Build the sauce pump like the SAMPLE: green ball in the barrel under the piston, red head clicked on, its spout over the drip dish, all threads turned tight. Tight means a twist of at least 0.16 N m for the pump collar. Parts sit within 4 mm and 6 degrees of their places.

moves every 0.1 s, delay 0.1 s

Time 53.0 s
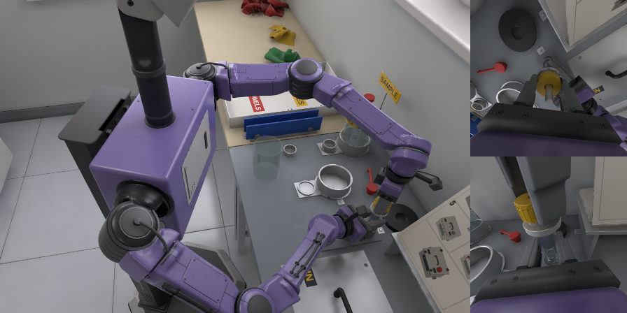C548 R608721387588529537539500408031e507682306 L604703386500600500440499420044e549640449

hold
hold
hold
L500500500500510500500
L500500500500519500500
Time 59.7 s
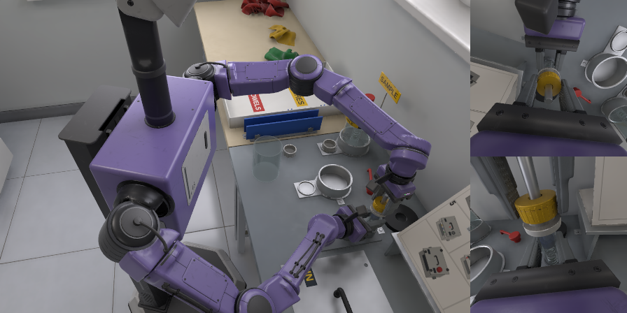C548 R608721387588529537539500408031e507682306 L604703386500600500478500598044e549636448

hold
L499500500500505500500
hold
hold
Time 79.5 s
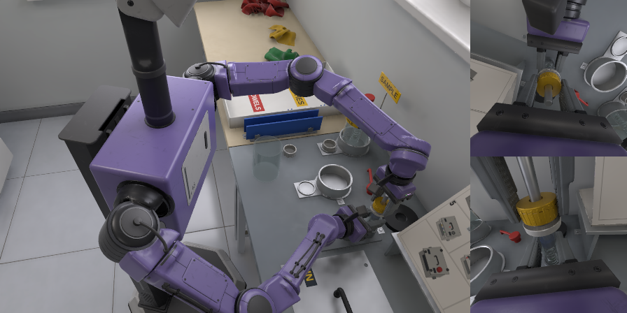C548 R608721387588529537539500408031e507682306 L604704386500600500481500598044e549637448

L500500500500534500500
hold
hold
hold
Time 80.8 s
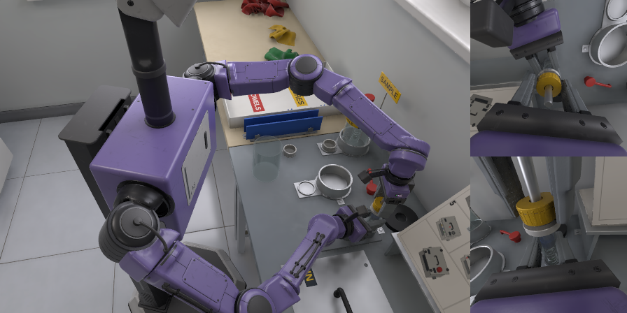C548 R608721387588529537539500408031e507682305 L604704386500600500506500600054e549636448

L500500500500433500500
L500500500500424500500e502507501
L500500500500419500500
L500500500500417500500
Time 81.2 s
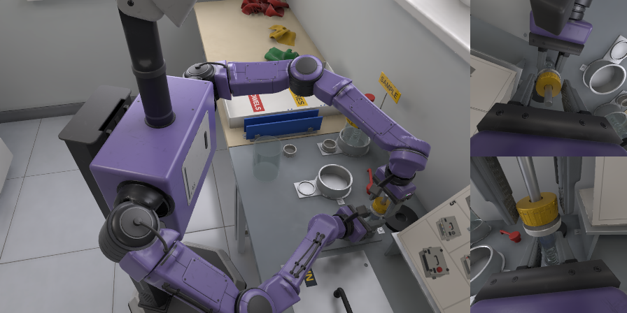C548 R608721387588529537539500408031e507682306 L604704386500600500441500581054e549638448

L500500500500417500500
L500499500500417500500
L500499500500417500500
L500500500500417500500
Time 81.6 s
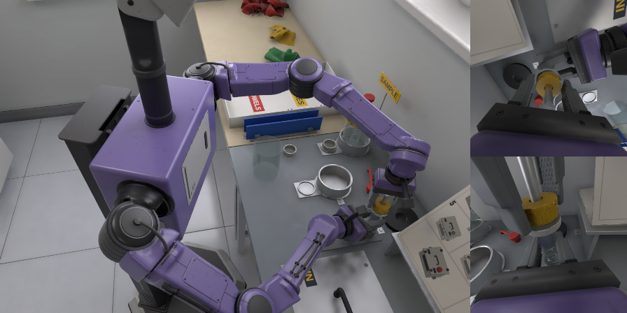C548 R608721387588529537539500408031e507682306 L604704386500600500400500504054e549639449

L500500500500417500500
L500500500500417500500
L500500500500417500500
L499500500500417500500
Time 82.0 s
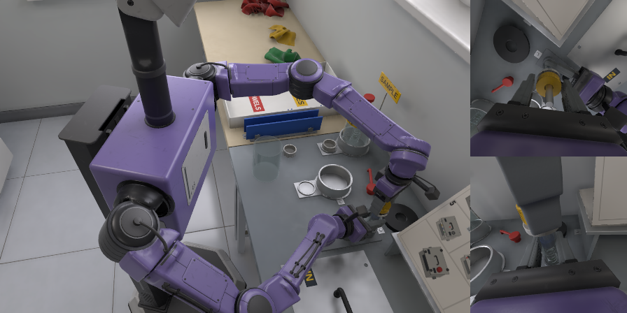C548 R608721387588529537539500408031e507682306 L604704386500600500434500424054e549640449

L500500500500417500500
L499500500500417500500
L500500500500417500500
L500500500500417500500
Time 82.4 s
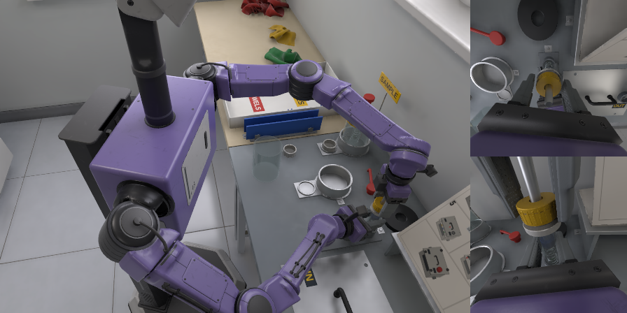C548 R608721387588529537539500408031e507682306 L604704386500600500518500402054e550642449

L500500500500417500500
L500500500500417500500
L499500500500417500500
L499500500500417500500e501510501
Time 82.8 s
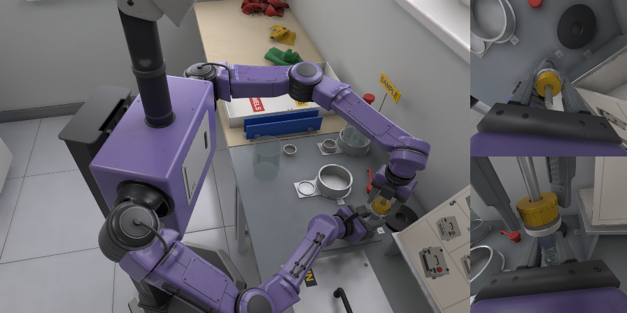C548 R608721387588529537539500408031e507682306 L604704386500600500588500453054e550644450

L500499500500417500500
L500500500500420500500
L500500500500424500500
L500500500500440500495
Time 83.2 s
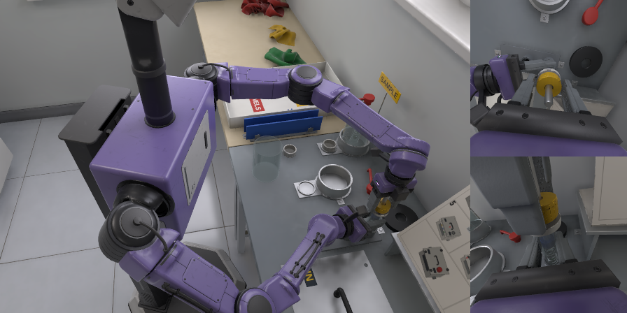C548 R608721387588529537539500408031e507682306 L604704386500600500592500538054e550646450

L500500500500462501500
L500500500500481500500
hold
L499500500500498500490
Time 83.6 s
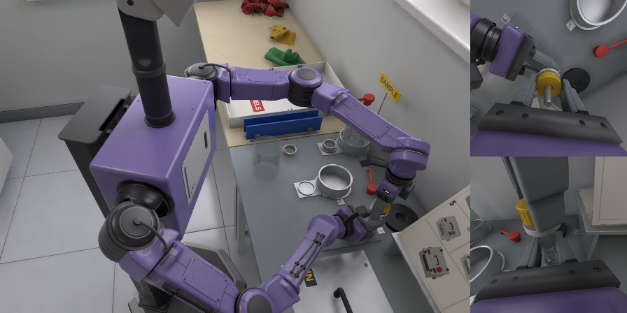C548 R608721387588529537539500408031e507682306 L604704386500600500568500574049e550647450

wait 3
L500500500500500500494
hold
hold
L500500500500514500500
L500500500500528500500
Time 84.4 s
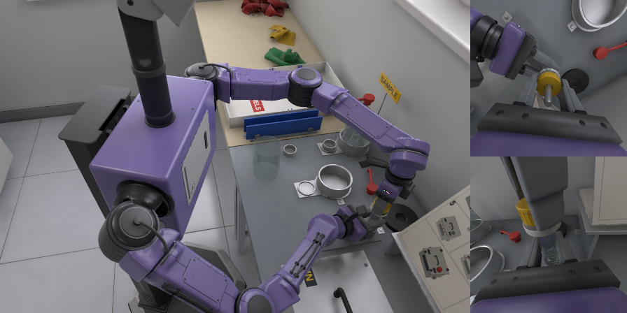C548 R608721387588529537539500408031e507682306 L604704386500600500567500574044e550647450

L500500500500547500500
L500500500500559500500
L500500500500567500500
L500500500500571500500
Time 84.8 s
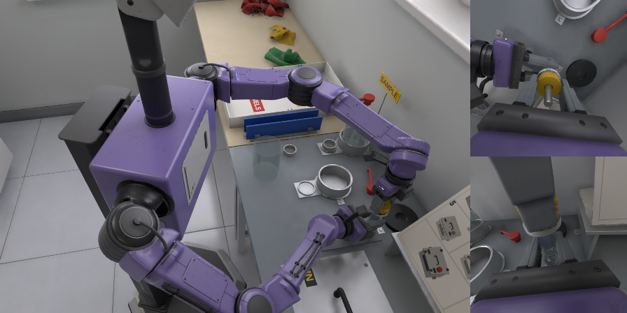C548 R608721387588529537539500408031e507682306 L604704386500600500594500534044e550646450

L500500500500572500500
L500500500500573500500
L499500500500573500500
L499500500500573500500
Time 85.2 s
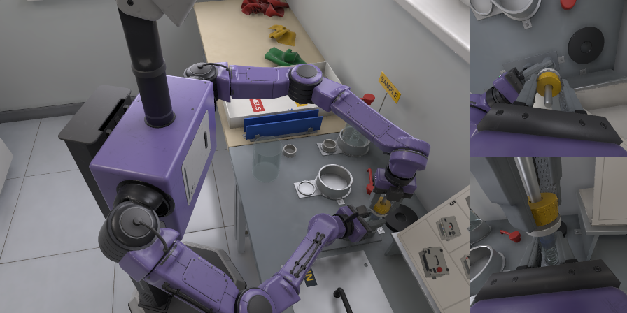C548 R608721387588529537539500408031e507682306 L604705386500600500591500458044e550644450

L499500500500573500500
L500500500500573500500
L500500500500573500500
L500500500501573500500
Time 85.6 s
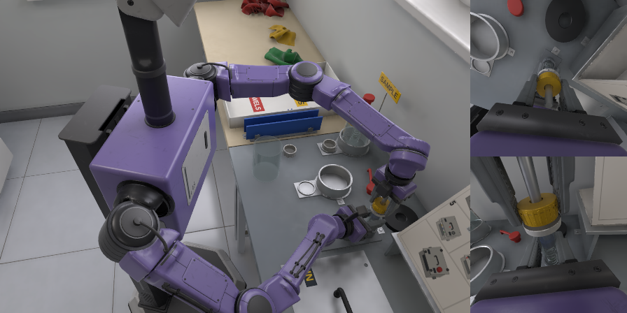C548 R608721387588529537539500408031e507682306 L604705386500600499535499406044e550642449

L500500500501573500500
L500500500500573500500
L499500501500573500500
L499500501500573500500
